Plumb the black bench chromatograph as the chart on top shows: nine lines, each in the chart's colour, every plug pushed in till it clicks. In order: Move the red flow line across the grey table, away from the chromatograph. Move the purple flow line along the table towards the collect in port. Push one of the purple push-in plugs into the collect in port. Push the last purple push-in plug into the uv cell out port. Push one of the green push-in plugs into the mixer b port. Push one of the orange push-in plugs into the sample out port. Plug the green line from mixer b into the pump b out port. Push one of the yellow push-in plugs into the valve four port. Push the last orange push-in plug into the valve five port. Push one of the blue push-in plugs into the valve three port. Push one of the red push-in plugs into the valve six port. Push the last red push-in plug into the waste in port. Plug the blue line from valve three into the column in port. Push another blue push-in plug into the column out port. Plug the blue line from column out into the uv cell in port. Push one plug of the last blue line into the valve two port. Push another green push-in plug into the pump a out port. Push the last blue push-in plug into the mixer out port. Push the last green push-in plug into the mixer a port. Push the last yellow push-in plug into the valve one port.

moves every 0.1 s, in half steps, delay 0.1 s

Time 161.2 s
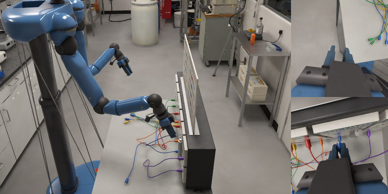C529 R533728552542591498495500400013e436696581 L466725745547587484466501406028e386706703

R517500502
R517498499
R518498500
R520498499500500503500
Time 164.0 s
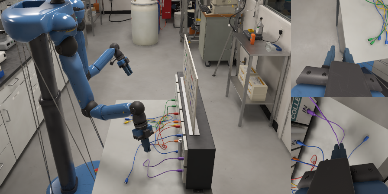C529 R495738530517595473414502449002e418702584 L466725744547587484466501406028e386706703

R402568444488584502500
R411568452488574502500
R426566460487562500500
R451554475490540500500
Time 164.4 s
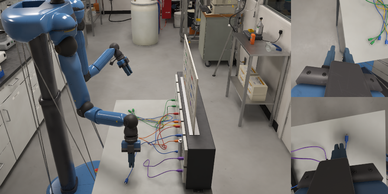C529 R475753519497592462400499507002e411704586 L466725745547587484466501406028e386706703

R475540489494520499500
R491522495497508500500
hold
R500498500
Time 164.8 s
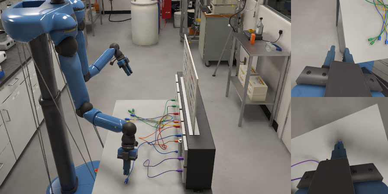C529 R470761516491591459402500522002e410704587 L466725745547587484466501406028e386706703

hold
R500500500500500500525
hold
hold
hold
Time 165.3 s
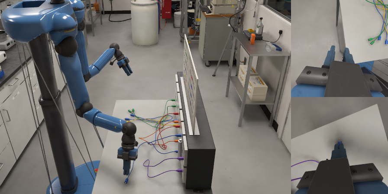C529 R470760516491591459402500522009e410704587 L466725745547587484466501406028e386706703

hold
hold
R500502500
R499514498500502500500
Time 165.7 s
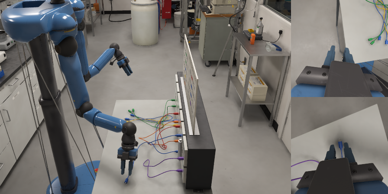C529 R470760516491591459402500522027e410704587 L466725745547587484466501406028e386706703

R497526497500504500500
R496536498
R500538500
R500532500
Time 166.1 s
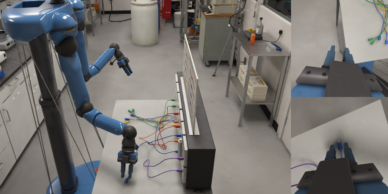C529 R469767516490591459403500523027e410704586 L466725745547587484466501406028e386706703

R498522501500500500472
R498512501
hold
hold
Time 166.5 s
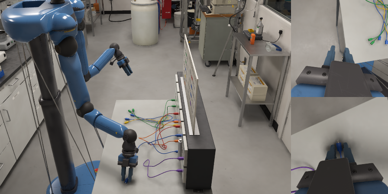C529 R469771516490591459403500524018e411704586 L466725745547587484466501406028e386706703

hold
R500500500
R500498500
R500482500
R502462499500498500500
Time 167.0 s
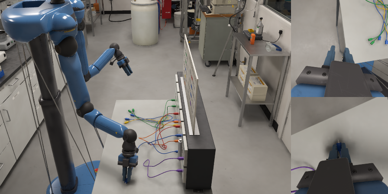C529 R469771516490591459403500523013e411704586 L466725745547587484466501406028e386706703

R511436501503488500500
R525414502507474502500
R546416506514452504500
R564430509518432503500
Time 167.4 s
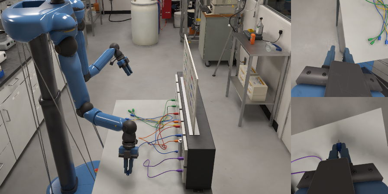C529 R473755516496592461400499508013e411704586 L466725745547587484466501406028e386706703

R573442510516422500500
R576450510512420498500
R574452511507420496500
R573452513503420495500
